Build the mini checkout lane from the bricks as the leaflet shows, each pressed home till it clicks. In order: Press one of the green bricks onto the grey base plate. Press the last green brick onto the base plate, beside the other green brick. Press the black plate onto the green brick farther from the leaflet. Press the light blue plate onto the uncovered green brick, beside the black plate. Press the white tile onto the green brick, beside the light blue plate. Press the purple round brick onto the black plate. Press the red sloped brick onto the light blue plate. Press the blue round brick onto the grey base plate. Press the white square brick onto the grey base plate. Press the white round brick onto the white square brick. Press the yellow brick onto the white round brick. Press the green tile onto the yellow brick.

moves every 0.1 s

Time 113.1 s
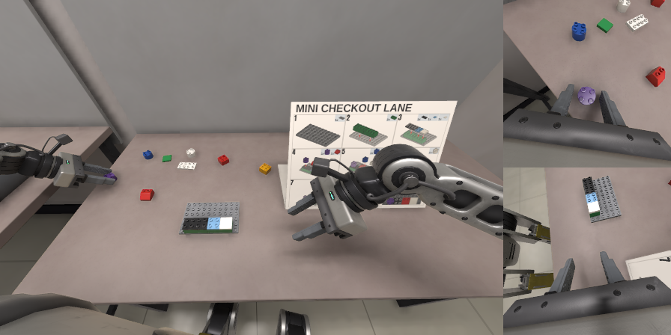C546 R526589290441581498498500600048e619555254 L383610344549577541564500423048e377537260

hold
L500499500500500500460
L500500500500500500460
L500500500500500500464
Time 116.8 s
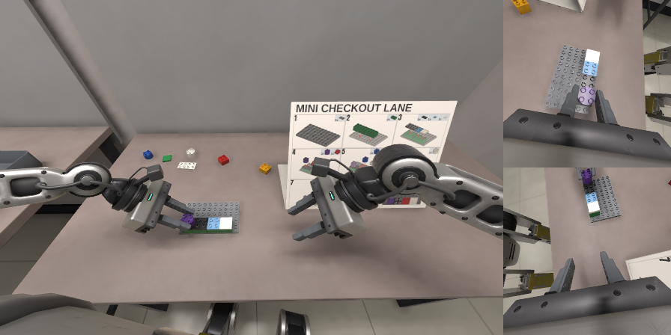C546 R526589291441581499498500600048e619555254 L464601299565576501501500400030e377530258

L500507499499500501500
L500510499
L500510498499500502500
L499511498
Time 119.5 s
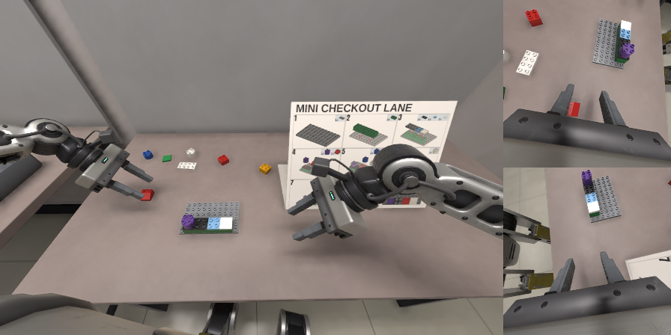C546 R526589291441581499498500600048e619555254 L428597322560580500499500400048e376527257

L479520512500500502500
L489515507
L497510503
L499505500
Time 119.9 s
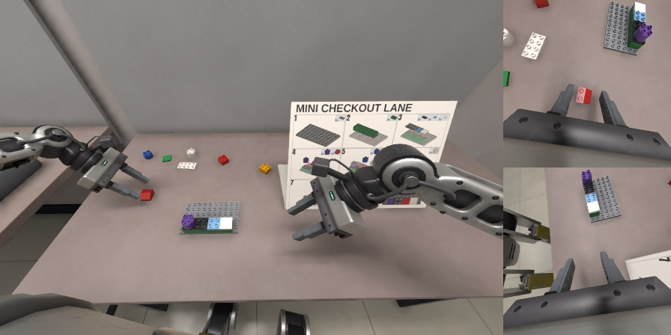C546 R526589291441581498498500600048e619555254 L422603326559581500499500400048e377533260

L500502500
hold
hold
L500504500
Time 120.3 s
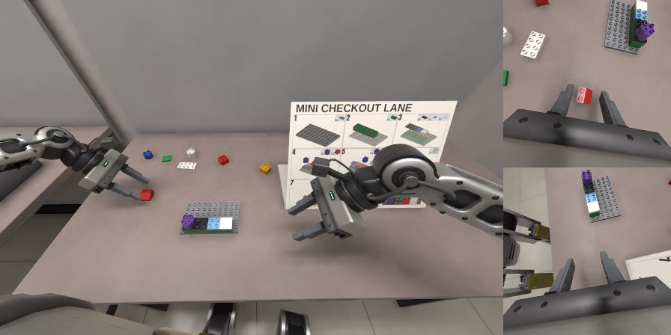C546 R526589291441581498498500600048e619555254 L422604326559581500499500400048e377534260

L500508500500501500500
L501513500
L500516501
L500514500
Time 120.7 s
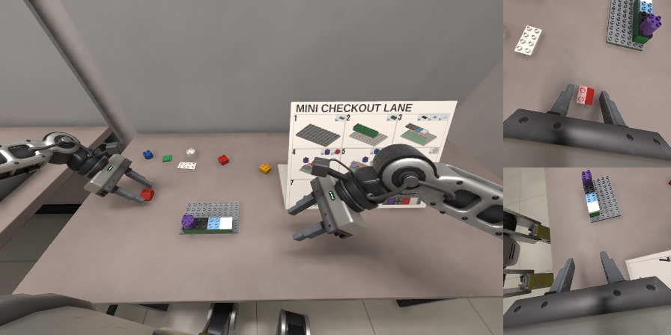C546 R526589291441581498498500600048e619555254 L422609326559581499499500400048e378537261

L500508500
L500504500
hold
hold
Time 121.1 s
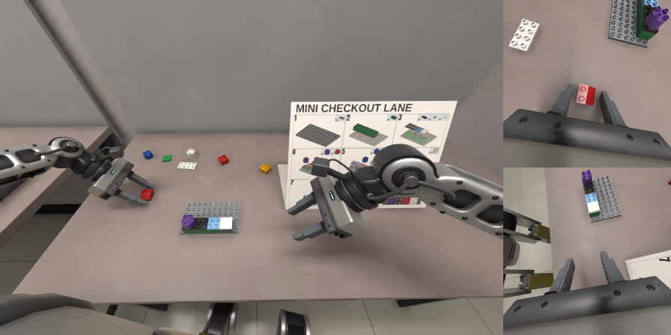C546 R526589291441581498498500600048e619555254 L422612326559581499499500400048e378539261

L500499501500500500460
L500499501500500500460
L500500500500500500460
L500500500500500500490
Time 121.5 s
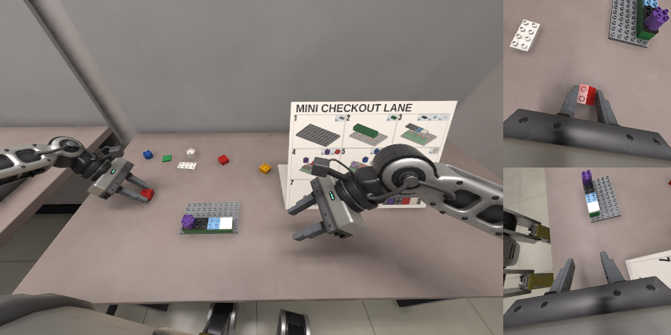C546 R526589291441581498498500600048e619555254 L422611326559581499499500400030e378539261

L500499500500500500490
L501495500500500500490
L502489499
L508480496
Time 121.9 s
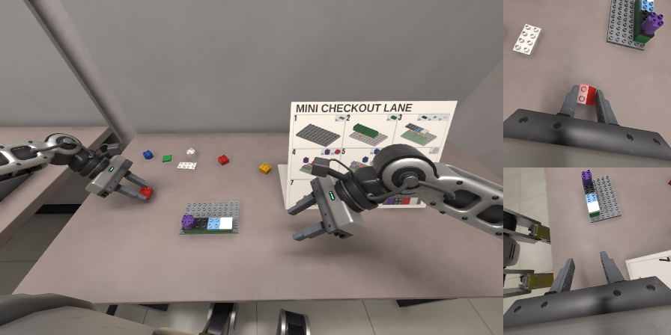C546 R526589291441581498498500600048e619555254 L423608325559581499499500400030e378537261

L516473493
L526470488
L535470484500499500500
L541474482
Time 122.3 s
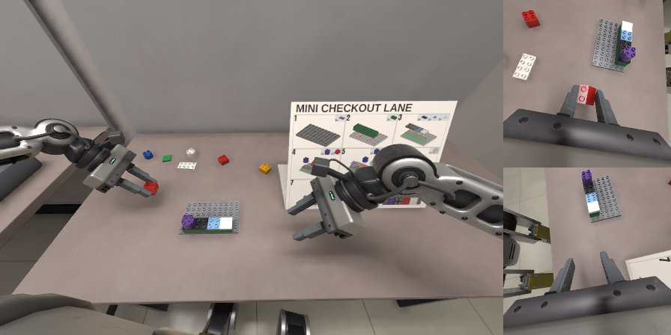C546 R526589291441581498498500600048e619555254 L435595320558581500500500400030e376528258

L544479480
L546485479
L548490479500499499500
L549497479
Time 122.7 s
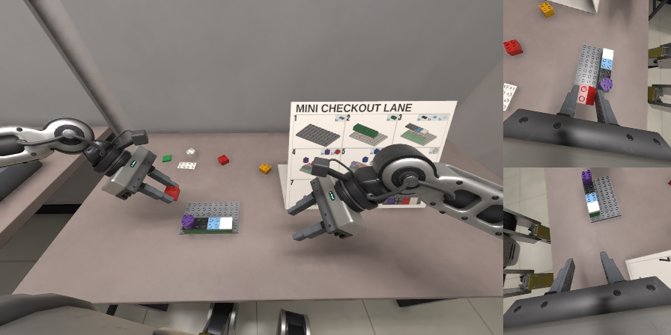C546 R526589291441581498498500600048e619555254 L459589309559581500500500400030e377531259

L548502479500499500500
L545509479
L541515481e511538518
L532520486e512534515
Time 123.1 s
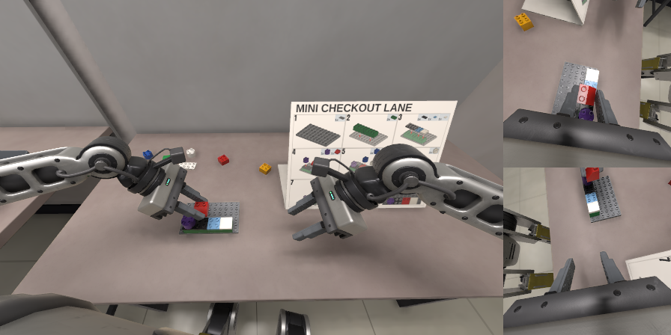C546 R526589291441581498498500600048e619555254 L475594302559581501501500400030e380543265

L522521491500499500500
L511517494
L503511498
L500505500
